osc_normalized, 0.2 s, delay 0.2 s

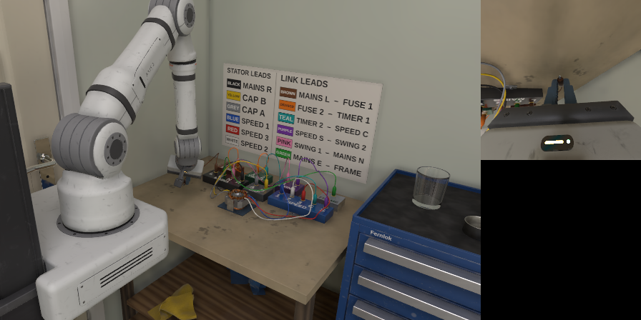R 536 192 42, 42 46 -78, -56 81 17, 11. Base. Camera -376 -642 602, 78 52 -36, 56 -82 3

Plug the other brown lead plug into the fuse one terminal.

[0.039, 0.000, 0.089, -0.057, 0.041, 0.208, 1.00, 0.000, 0.000, 0.000]
